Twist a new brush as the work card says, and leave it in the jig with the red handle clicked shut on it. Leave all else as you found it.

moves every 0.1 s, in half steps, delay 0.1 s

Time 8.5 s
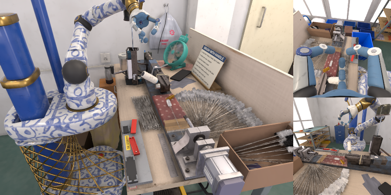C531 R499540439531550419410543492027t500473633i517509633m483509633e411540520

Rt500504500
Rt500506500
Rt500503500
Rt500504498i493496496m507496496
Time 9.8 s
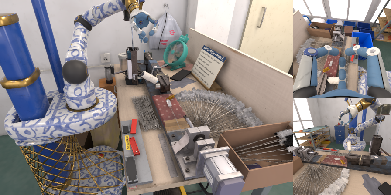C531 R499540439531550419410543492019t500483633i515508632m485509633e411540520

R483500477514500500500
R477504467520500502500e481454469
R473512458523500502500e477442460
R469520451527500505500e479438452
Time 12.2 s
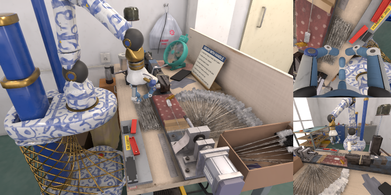C531 R492600416506600507401507485019t500483633i515508633m485509633e425495441

R507522500493492504500e530504514
R506516501493494504500e525504513
R505512497495496503500e518504510
R503508498497496502500e513502509
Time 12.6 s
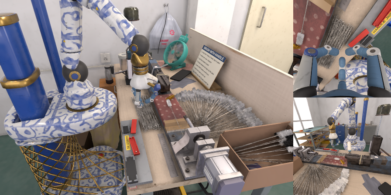C531 R493605416501600502402501479019t500483633i515508633m485509633e432496444

R502504499
R500502500498500501500
hold
hold
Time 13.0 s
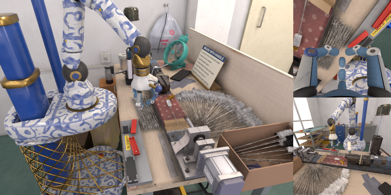C531 R494607416500600501403500477019t500483633i515508633m485509633e435497445

hold
R500502500
R500514500e498514501
R500530500e497532499
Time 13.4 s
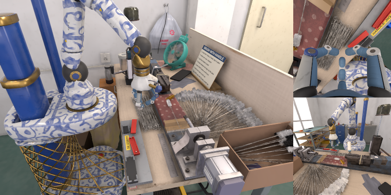C531 R494607416500600500403500477019t500483633i515508633m485509633e435497445

R500542500e500542500
R500548500e504542502
R500548500e506542501
R500538500e497540499
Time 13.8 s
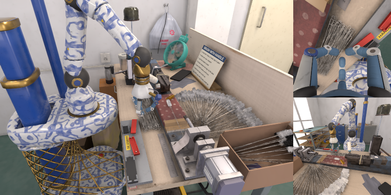C531 R494617416500600500403500477019t500483633i515508633m485509633e435505445

R500524500e489534497
hold
hold
hold
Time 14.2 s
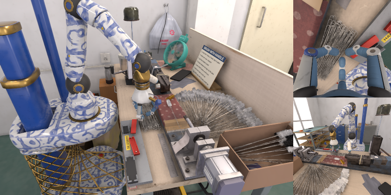C531 R494621416500600500403500477019t500483633i515508633m485509633e434512445

hold
hold
R493502519498498501500
R483504541499496503500
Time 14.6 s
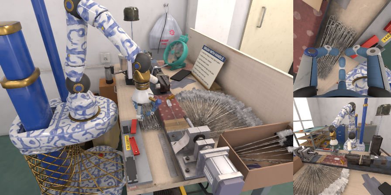C531 R494622416500600500403500477019t500483633i515508633m485509633e434511445

R474506564499494506500
R469508578499494506500
R467508580499494506500
R470510573500496507500
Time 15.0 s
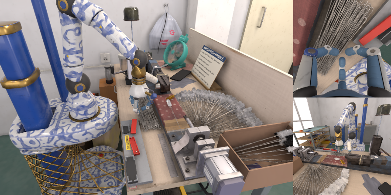C531 R488623431497600498404496473019t500483633i515508633m485509633e428510444

R480516555
R490520532
R494512513
hold
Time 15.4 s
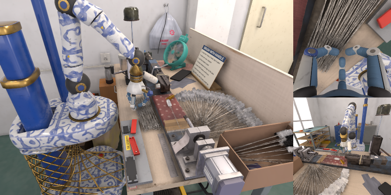C531 R484627441494600498404493472019t500483633i515508633m485509633e426510445

R500500500
R502500499500498500500
hold
R500500500
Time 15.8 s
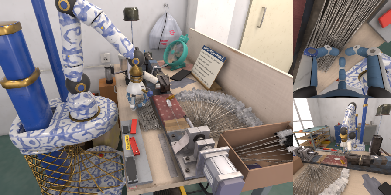C531 R484627441494600498404493471019t500483633i515508633m485509633e426510445

R500502500
R500504500
R500504500
R500504500
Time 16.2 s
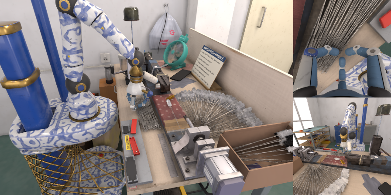C531 R484627441494600498405493471019t500483633i515508633m485509633e427510445

R500504500
R500504500
R500504500
R500504500
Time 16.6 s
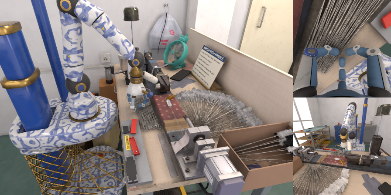C531 R483628441494600498405493471019t500483633i515508633m485509633e428510446

R503504501
R500500500
Rt500499501
hold
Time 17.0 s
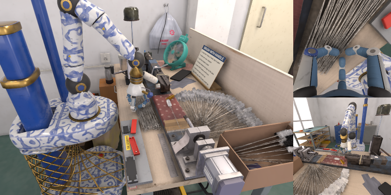C531 R484629441494600498404493471018t500483632i515508633m485509633e428510446

Rt500499501
hold
hold
R503502501t500499501
R506502501
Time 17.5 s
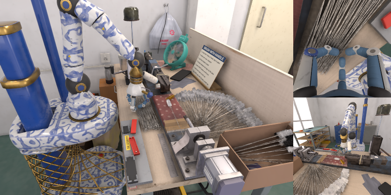C531 R484629441494600498404494471019t500483633i515508633m485509633e428510446

R503498501t500498501
R499494498
R493496497503500493500
R489502497504500488500t500501500
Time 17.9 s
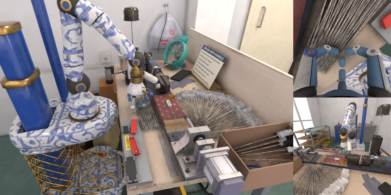C531 R484628441495600498404494471019t500482633i515508633m485509633e428510446

R492506498502500492500
R497506499
R500506500
Rt500499500
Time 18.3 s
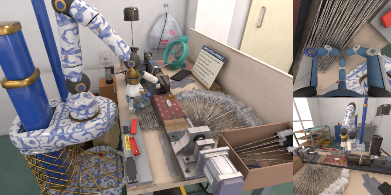C531 R483629441500600500404500471018t500483632i515508633m485509633e424510443

hold
R500502500500500500500
hold
R500502500
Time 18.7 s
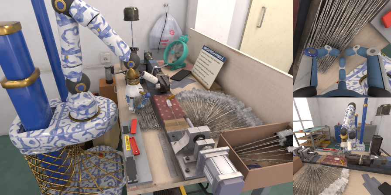C531 R483629441500600500404500471018t500483632i515508633m485509633e424510443

Rt500501501i497499500m503498499
Rt500503501i496498500m505497499
Rt500503501i496498500m505497500
Rt500503501i496498500m504498500
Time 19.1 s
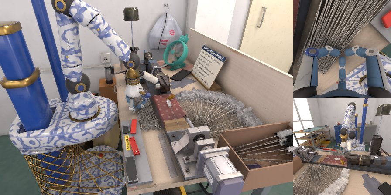C531 R483629441500600500404500471012t500486632i513507633m488507632e424510443

Rt500503501i496498500m504498500
Rt500503501i496498500m504497500
Rt500498501i496497500m504497500
Ri496497500m505497500
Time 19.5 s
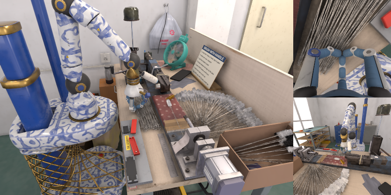C531 R483629441500600500404500471005t500489632i509506633m491505634e424510443

Ri495497500m505497499
Rt500501500i498499498m502498497
Rt500504499i496498496m504497495
hold
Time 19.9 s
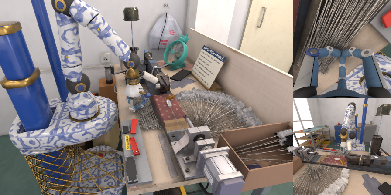C531 R483629441500600500404500471002t500488631i507504633m493504634e424510443

Ri496497496m505497495
hold
hold
hold
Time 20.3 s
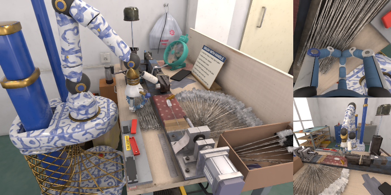C531 R483629441500600500404500471002t500489631i507505633m494505633e424510443

R500492500
R499482498
R501480497
R500482500
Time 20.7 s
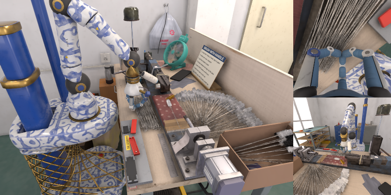C531 R483627441500600500404500471002t500489631i507505633m494505633e422510442

R500488500
hold
hold
hold
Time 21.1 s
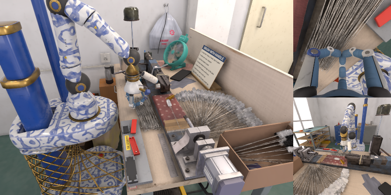C531 R483625441500600500404500471002t500489631i507505633m494505633e420510441

hold
hold
R507482484
R512464466
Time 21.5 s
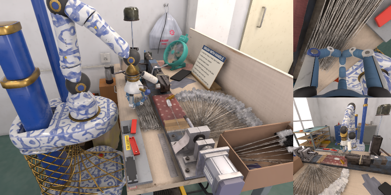C531 R483625440500600500404500471002t500489631i507505633m494505633e420510441

R520450452500502500500
R529442441
R541440441500504500500
R553442448500504500500
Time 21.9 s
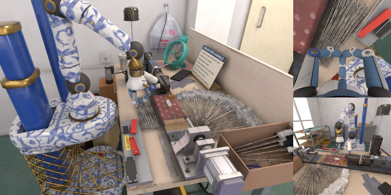C531 R488613429500600500404500472002t500489631i507505633m494505633e418510439

R569450464500504500500
R584462483500504500500
R595470497499504498500
R599476507499504498500
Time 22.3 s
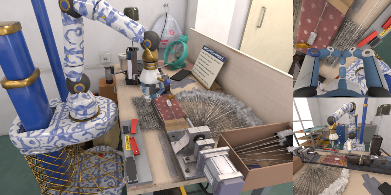C531 R505603423500600501403500476002t500489631i507505633m494505633e430511444

R593488524500504500500
R583500542
R557508547
R531512542
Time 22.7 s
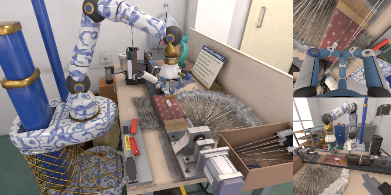C531 R524601429499600500402499478002t500489631i507505633m494505633e448516452

R513508525
hold
hold
R498500501
